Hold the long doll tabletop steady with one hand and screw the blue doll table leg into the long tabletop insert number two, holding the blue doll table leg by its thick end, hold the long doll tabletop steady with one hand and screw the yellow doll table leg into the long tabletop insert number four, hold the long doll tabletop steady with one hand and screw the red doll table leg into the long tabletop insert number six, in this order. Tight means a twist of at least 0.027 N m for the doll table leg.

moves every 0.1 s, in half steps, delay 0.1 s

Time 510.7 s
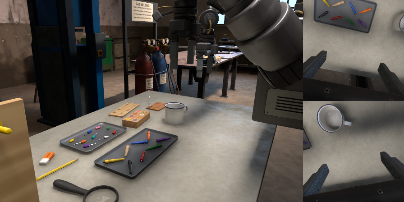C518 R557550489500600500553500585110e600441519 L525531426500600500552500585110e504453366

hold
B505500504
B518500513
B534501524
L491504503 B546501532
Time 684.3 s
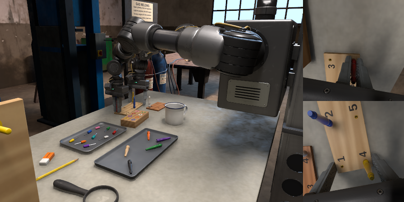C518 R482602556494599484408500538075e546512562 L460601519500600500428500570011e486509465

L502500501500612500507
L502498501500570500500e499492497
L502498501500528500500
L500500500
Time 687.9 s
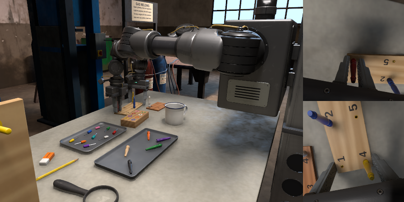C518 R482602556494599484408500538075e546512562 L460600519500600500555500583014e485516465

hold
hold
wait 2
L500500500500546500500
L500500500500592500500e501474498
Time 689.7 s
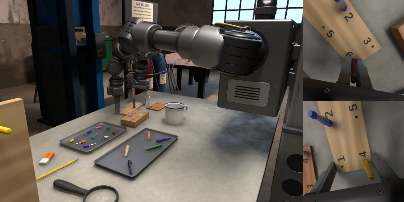C518 R482602556494599484408500538075e546512562 L460600519500600500506500400011e486509465

L500500500500618500500e500500500
L500500500500618500500e498500499
L500500500502618501500e499500497
L500500500502618501500e499498497
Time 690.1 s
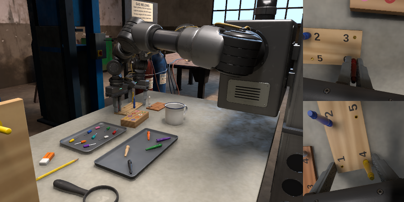C518 R482602556493599484408500538075e546512562 L460600519500600500438500422011e486509465

L500500500500618500500e498502499
L502500501500618500500e500500500
L502500501500618500500e500500500
L500500500500620500500e500498500
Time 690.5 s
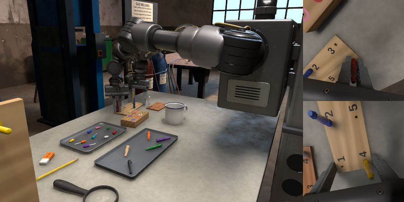C518 R482602555494599484408500538075e546512562 L460601519500600500400500504012e486509465

L500500500500618500500e498502499
L500500500500618500500e498502499
L500500500500616500500
L500500500500610500500
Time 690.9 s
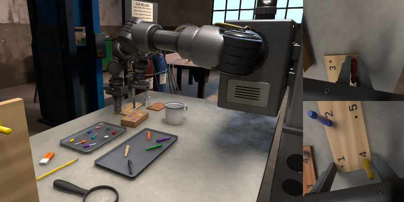C518 R482602556493599484408500538075e546512562 L460601519500600500428500570011e486509465

L501500498500572500500
L500500500500530500500
hold
L500500500
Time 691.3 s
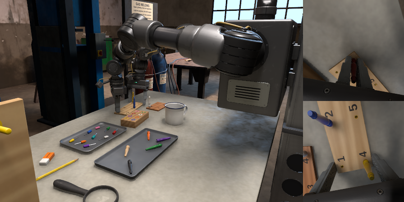C518 R482602556493599484408500539075e546512562 L460601519500600500473500596011e487507465

hold
R501498498500498500514 L501500498500500500509
hold
L500500500
hold
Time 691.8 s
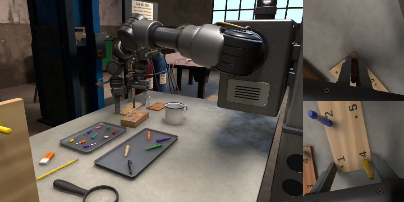C518 R482602555494599484408500538077e546512562 L460601519500600500473500596014e487506465

hold
hold
R500494500 L500490500
R500482500 L500474500
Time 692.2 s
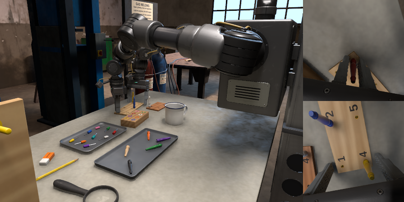C518 R482602555494599484407500538089e546512562 L460601519500600500473500596020e487507465

R500460500 L500446500
R502436501 L501416498
R502418501 L501396498
R503410499 L503390499
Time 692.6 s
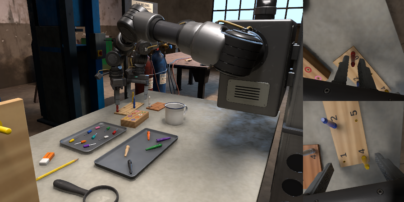C518 R482590556493599484407500538089e548504562 L460585519500600500473500596020e488495463

R501412498e509436490 L502404501
R500414500 L500430500
R500428500 L500460500
R500450500
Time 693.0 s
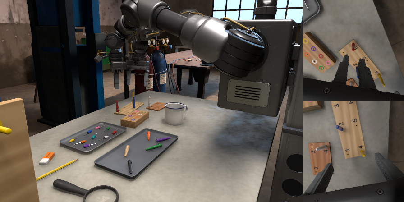C518 R482574555493599484407500538089e549495561 L460570519500600500473500596020e490487462

R500472500
hold
R500498500 L500500500
hold
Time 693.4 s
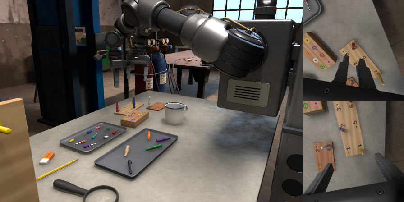C518 R482569556493599484407500538089e550490560 L460570519500600500473500596020e491486463

hold
hold
hold
hold
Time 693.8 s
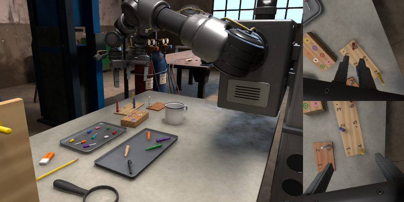C518 R482569555494599484407500538089e550490559 L460569519500600500473500596020e491486463

hold
hold
hold
hold
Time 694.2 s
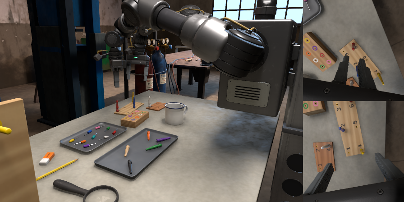C518 R482569555494599484407500538089e550490559 L460569519500600500473500596020e491486463

done
